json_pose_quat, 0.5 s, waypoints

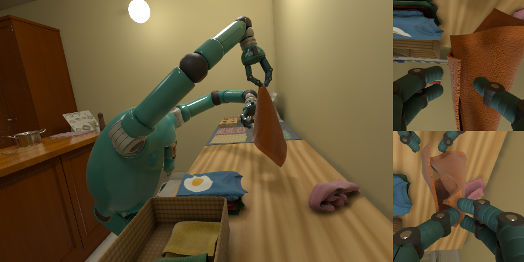R 574 -28 1151, 25 -16 -95, 94 28 20, 0, tips 0 -6 146, 12 7 147, -12 8 147. L 537 22 995, 4 -90 -42, 100 5 -1, 34, tips 0 26 146, 12 -25 147, -12 -25 147. Base. Camera 512 -887 1156, -24 95 -18, 97 22 -12
{"right": {"position": [0.574, -0.028, 1.151], "rotation": [0.151, 0.600, 0.785, 0.011], "gripper": 0.000, "thumb": [0.000, -0.006, 0.146], "index": [0.012, 0.007, 0.147], "middle": [-0.012, 0.008, 0.147]}, "left": {"position": [0.537, 0.022, 0.995], "rotation": [0.386, 0.579, 0.613, -0.374], "gripper": 0.034, "thumb": [0.000, 0.026, 0.146], "index": [0.012, -0.025, 0.147], "middle": [-0.012, -0.025, 0.147]}, "base": [0.000, 0.000, 0.000]}

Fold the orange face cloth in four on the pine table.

{"right": {"position": [0.573, -0.028, 1.151], "thumb": [0.000, 0.012, 0.137], "index": [0.012, -0.006, 0.141], "middle": [-0.012, -0.006, 0.141]}, "left": {"position": [0.538, -0.009, 0.981], "rotation": [0.386, 0.580, 0.611, -0.375]}}
